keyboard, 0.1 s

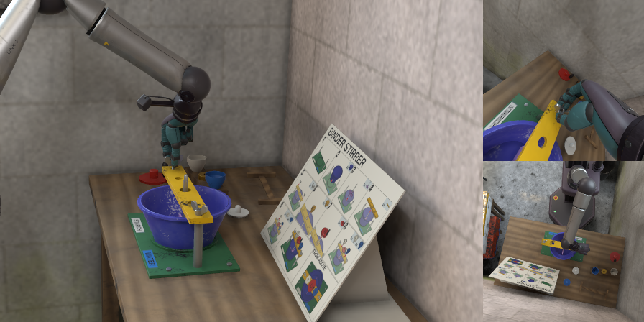R -134 598 1759, 3 100 2, -35 -1 94, 11, tips 16 34 124, 24 59 125, 6 60 125, -10 43 56, -22 42 51. Base. Camera 746, 1 32 95, 100 -4 0

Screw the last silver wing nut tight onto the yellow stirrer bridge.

> a1 f1 w1 x11
